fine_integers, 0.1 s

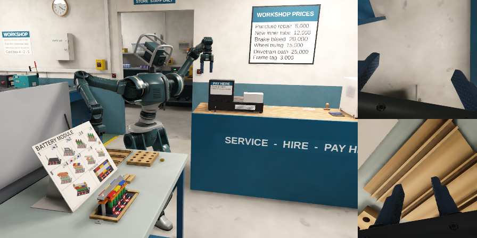R 109 -545 100, 2 1 -100, -100 9 -2, 42. L 330 255 494, 0 0 -100, 0 100 0, 110. Base. Camera 1369 -1425 610, -59 77 -23, 79 61 1
10871,-54467,10002,-21130,23014,-92,4226,32957,25484,49390,-2,-31414,10,11000,0,0,0

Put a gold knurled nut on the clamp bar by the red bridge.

8685,-59105,9103,-22743,21538,-110,4226,32968,25467,49371,3,-31417,2,11000,13,3,0
